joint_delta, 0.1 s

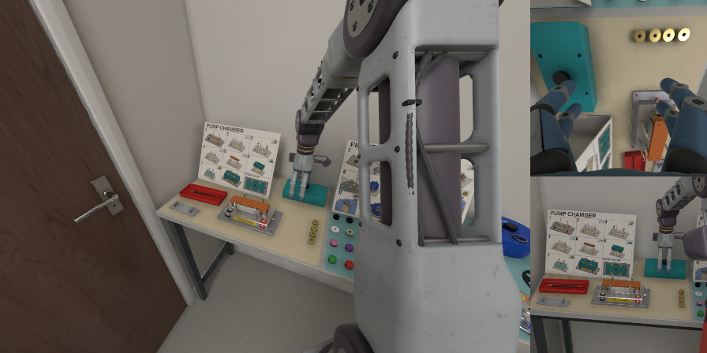R joints 16 25 106 0 49 -156, 788 -145 130, 0 0 -100, -77 64 0, 112, tips 18 -64 147, 18 64 147, -18 63 147, -18 -64 147. Torso joints 410. Base. Head -18 33. Camera 296 162 541, 80 -26 -54, -31 -95 0

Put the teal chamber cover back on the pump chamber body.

R527549416496535476499t500500500i500500500m500500500r500500500 B500500500 E501500
